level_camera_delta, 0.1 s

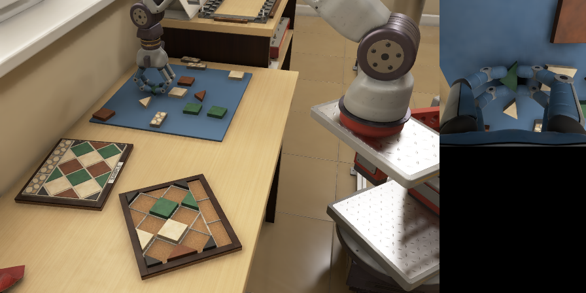R -208 657 1213, 0 100 0, 97 0 -22, 13, tips 18 -15 130, 18 13 130, -18 13 130, -18 -15 131. Base. Camera 670, 0 59 81, 100 0 0

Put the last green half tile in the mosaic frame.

R500499500500500500497t500502499i500498499m500497499r500505497 B500500500
